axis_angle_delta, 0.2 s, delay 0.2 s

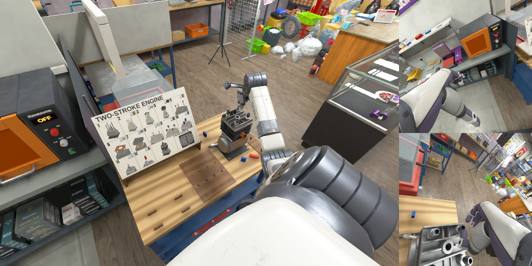R 473 -684 261, 0 0 -100, 69 -72 0, 11, tips 18 28 106, 17 66 108, 7 43 74, -10 40 66, -21 39 59. L 395 466 514, 0 -17 -98, -100 -1 0, 96, tips 15 12 123, 21 -106 124, 4 -106 125, -13 -107 122, -28 -104 102. Base. Head -44 47. Camera 107 -56 816, 49 -48 -73, -70 -72 0

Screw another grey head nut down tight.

right position: 0.3 0.5 1.2; rotation: 0.00 0.00 1.00 7.2; gripper: 1.1; thumb: 0.0 0.0 0.0; index: 0.0 0.0 0.0; middle: 0.0 0.0 -0.1; ring: 0.0 0.0 0.0; little: 0.0 0.0 0.0
left position: 0.0 0.0 0.0
base: 0.0 0.0 0.0
